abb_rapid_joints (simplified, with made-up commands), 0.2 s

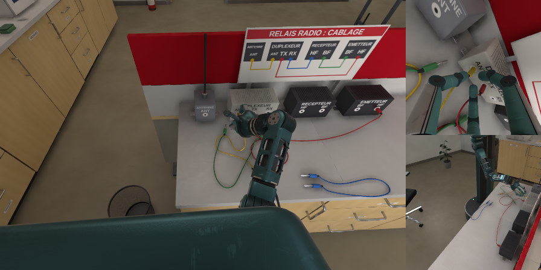R joints -64 36 81 45 -98 33, 232 605 75, 3 84 -55, 87 25 42, 23, tips 0 -20 153, 17 10 152, -17 10 152. Torso joints 626. Base. Head 86 52. Camera 36 75 653, 4 61 -79, 100 -7 0
MoveAbsJ [-64.2,35.7,81.5,44.6,-97.7,32.5], v10, fine, tool0;
g_MoveTo 23.4;
Set_thumb [0.0,-20.0,152.6];
Set_index [17.4,10.0,152.2];
Set_middle [-17.3,10.0,152.5];
Set_torso [625.5];
Set_base [0.0,0.0,0.0];
Set_head [85.9,52.1];

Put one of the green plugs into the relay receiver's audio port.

MoveAbsJ [-63.4,34.8,85.5,45.1,-101.9,34.8], v100, fine, tool0;
g_MoveTo 23.9;
Set_thumb [0.0,-20.5,152.8];
Set_index [17.7,10.2,152.2];
Set_middle [-17.8,9.8,152.5];
Set_head [85.7,52.1];
